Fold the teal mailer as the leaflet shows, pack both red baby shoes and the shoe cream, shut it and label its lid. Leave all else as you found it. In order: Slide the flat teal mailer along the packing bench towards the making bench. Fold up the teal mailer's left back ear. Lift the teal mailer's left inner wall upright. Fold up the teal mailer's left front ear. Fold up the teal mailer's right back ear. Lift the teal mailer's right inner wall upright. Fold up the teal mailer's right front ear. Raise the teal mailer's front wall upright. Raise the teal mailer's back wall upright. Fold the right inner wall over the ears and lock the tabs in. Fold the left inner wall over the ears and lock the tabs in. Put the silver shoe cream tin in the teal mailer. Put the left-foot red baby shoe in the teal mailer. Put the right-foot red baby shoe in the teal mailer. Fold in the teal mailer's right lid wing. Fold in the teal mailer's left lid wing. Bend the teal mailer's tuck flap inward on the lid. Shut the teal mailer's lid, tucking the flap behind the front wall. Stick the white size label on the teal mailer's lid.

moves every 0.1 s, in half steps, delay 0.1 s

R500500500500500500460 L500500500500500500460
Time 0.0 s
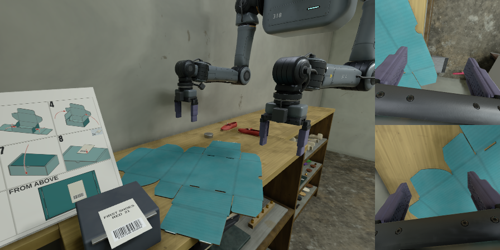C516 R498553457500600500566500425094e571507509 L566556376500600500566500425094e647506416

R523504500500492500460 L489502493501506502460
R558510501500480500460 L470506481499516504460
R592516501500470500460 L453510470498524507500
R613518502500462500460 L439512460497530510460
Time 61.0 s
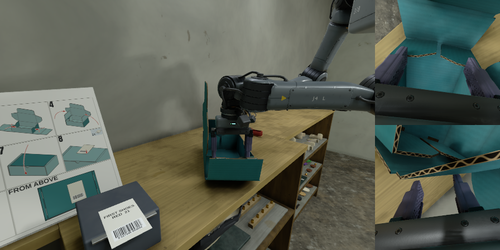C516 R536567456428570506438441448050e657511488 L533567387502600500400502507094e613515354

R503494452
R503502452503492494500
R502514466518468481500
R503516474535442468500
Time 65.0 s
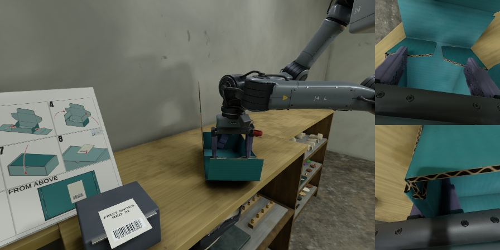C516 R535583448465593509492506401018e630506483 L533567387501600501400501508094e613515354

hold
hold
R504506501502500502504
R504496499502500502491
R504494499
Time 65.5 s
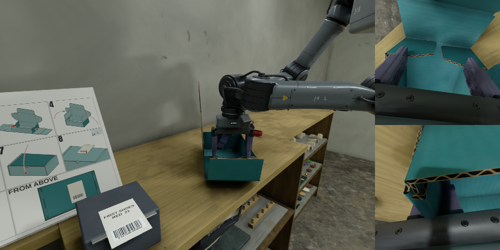C516 R536583448465593509492506401018e631506483 L533567387501600501400501508094e613515354

R500494498
hold
hold
R500502502502500500500
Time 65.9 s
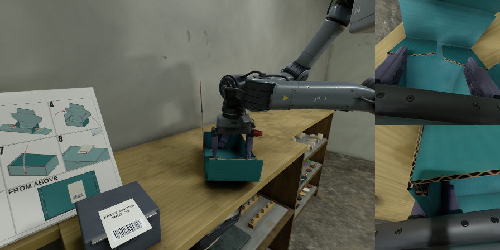C516 R536582448464593507492505400015e632506483 L533567387501600501400501508094e613515354

hold
hold
R501502504506500501504
R501500504
R501498504
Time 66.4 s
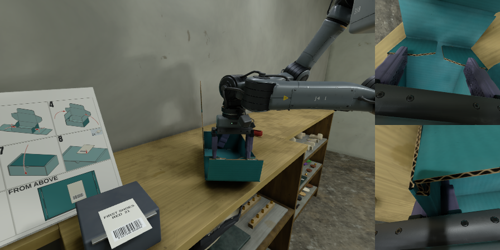C516 R536582448464593506492503400015e632506483 L533567387501600501400500508094e613515354

hold
R501502504506500501507
R499506504
R499510504
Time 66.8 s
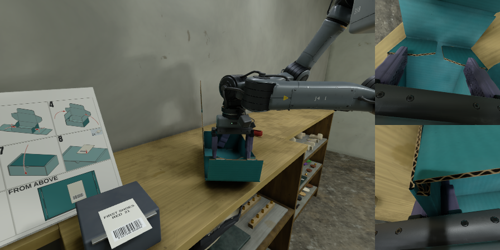C516 R536582448464593507493504400016e632506483 L533567387501600501400500508094e613515354

R499516504
R501524504
R503532505
R505540505506502499510
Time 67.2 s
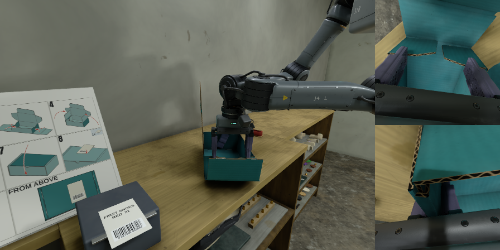C516 R535583448463593506493504400016e631506483 L533567387501600501400500508094e613515354

R507544505
R507544503
R511546504
hold
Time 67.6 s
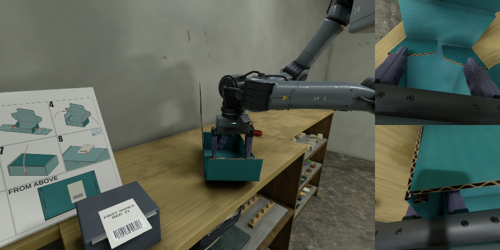C516 R535584448465593508492505400026e630506482 L533567387501600501400501508094e613515354

R508540502504500503492
R506542501
R502502498500500500500 L502502498500500500500
R502500498500500500510
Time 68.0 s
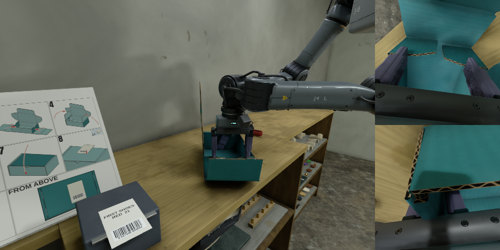C516 R535584449467594509492506400026e630506482 L533567387500600501400500508094e613515354

hold
R500506500500500502508
hold
hold
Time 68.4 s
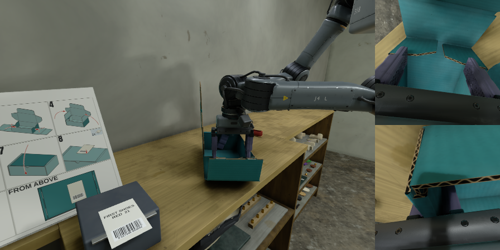C516 R535584448467594508493506400025e630506481 L533567387500600501400500508094e613515354

R504512499501500504493
R506516499
hold
R508518500500500502497
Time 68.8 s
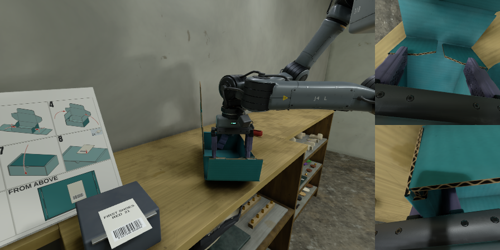C516 R535584448465593508492506400018e630506482 L533567387500600501400500508094e613515354

hold
hold
R508516500502498502500 L505508497
L509514496
L511522494
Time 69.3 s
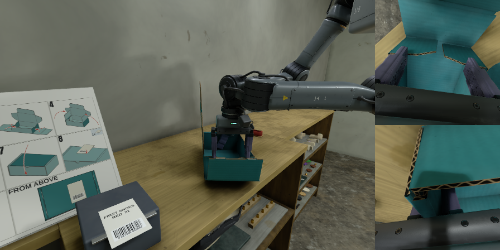C516 R535584448465593508492506400017e630506482 L533567387500600501400500508094e613515354

R508516500502498502494 L516528493
hold
hold
L516528493
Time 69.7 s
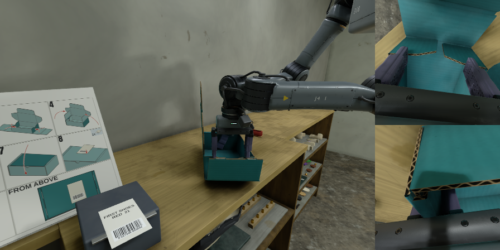C516 R535584448465593508492506400017e631506482 L533567387500600502400500508093e614515354

hold
hold
hold
hold
L510496492499500518460
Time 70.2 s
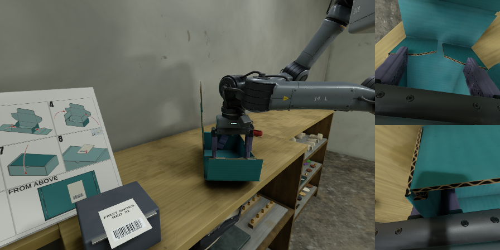C516 R535584448465593507492505400016e631506482 L533567387500600502400500508093e614515354

L506464489499494535460
L503446482505470538460
L501446474514442533460
L507460465521424527460
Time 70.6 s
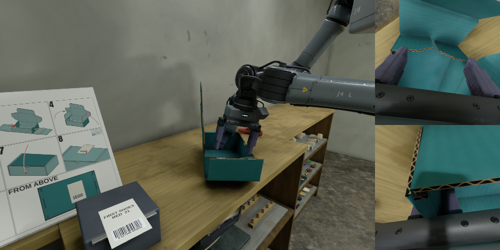C516 R535584448465593507493504400016e631506482 L534557383475597502404476484086e621517336

L508470459529416520464
L508474459533414519500
L506478456535416517500
L501484453539418518500
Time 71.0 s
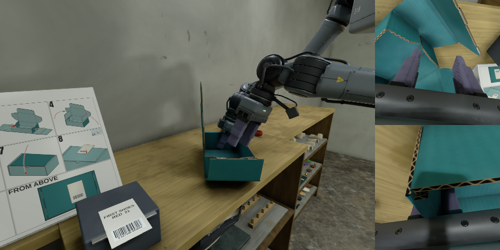C516 R535584448465594506493504400016e631506482 L535551374459591503439475424054e627513316

L497490453543418518500
L492498448546420517500
L488506447550422516500
L486508446554424516500
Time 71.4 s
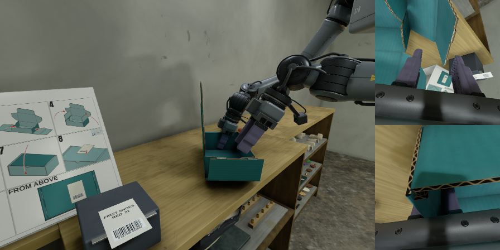C516 R535584448465594506493504400016e631506482 L533550363445583504498504400050e633508303

L486508446556426517500e583506544
L484510446558428517500
L485516448556434515500
L493548464543452510500
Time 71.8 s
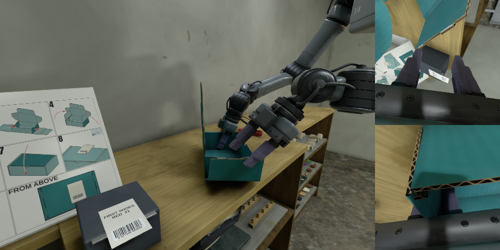C516 R535584448465594506493504400016e631506482 L529551352434575505541543420050e647509313

L496578479525472507500
L499594496511488504500
L502590513e487508516
L506556556500500500500e486512530
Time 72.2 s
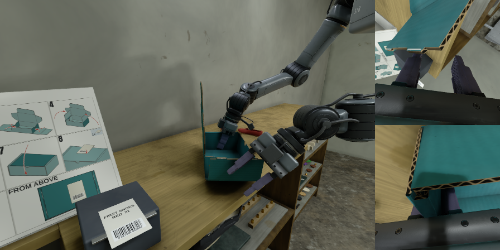C516 R535584448465594506493504400016e631506482 L528571350429570505553558437050e652511324

L509518593e488512553
L511496602e491510557
L509488583e493508548
R506516501 L509484571e492506539
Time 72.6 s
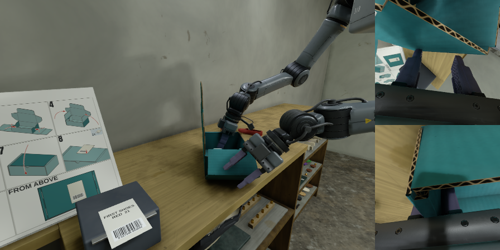C516 R535584448465594506493504400016e631506482 L529571369429570504553558438050e650513335

L510478565
R507516493506500503500 L513484572
L512496574
L506500556
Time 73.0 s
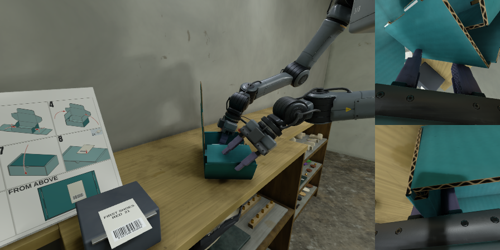C516 R535584449465594506493504400016e631506482 L530566380429570504553557437050e649514340

L504500533498504498500
L503508525482528486500
L504514523464556475500
L505520517453568469500
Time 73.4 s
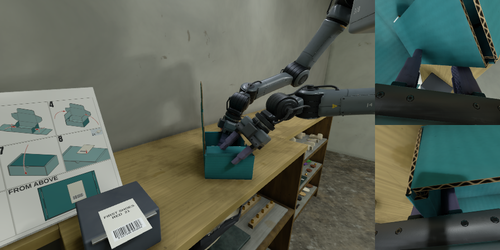C516 R535584448465594506493504400016e631506482 L530567389438578509542542419050e642516342

L505524517451570468500e408510462
L504528513453570469500e402504467
L505530507457564469500
L505532505473538481500
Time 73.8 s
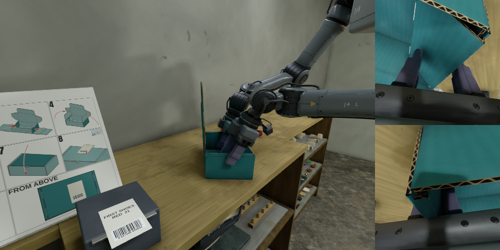C516 R535584448465594506493504400016e631506482 L531572392459591505503507400050e626517336

L504536501491512494487
L504544499
L504544499502500500475
L503530493
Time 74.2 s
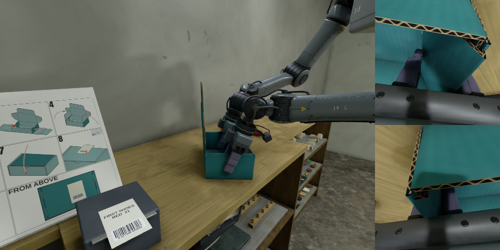C516 R535584448465594506493504400016e631506482 L530580391464593502493500400038e621517337

L507522495500500498490
L509518496500500498490
L508512491500500498482
L507508483496500499500
